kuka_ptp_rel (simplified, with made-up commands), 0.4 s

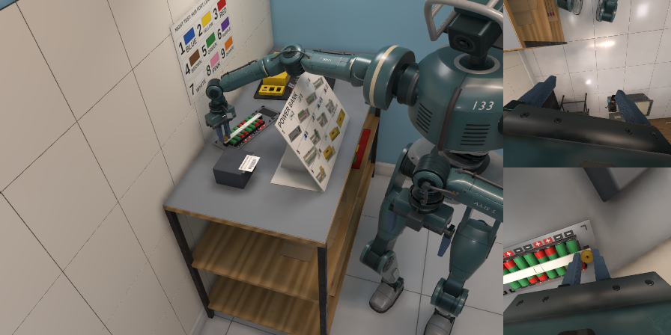R joints 12 88 -39 43 113 -71 44, 255 -757 48, 6 5 -100, 99 -9 6, 21. L joints 87 26 -75 106 91 -104 79, 411 67 223, 0 0 -100, 0 100 0, 110. Torso joints 414. Base. Camera 1042 254 1044, -49 -55 -68, -66 74 -13

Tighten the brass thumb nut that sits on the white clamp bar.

R: PTP_REL {A1 -0.87, A2 0.64, A3 -0.58, A4 0.73, A5 1.63, A6 0.94, A7 48.33}
R: GRIP(13.6)
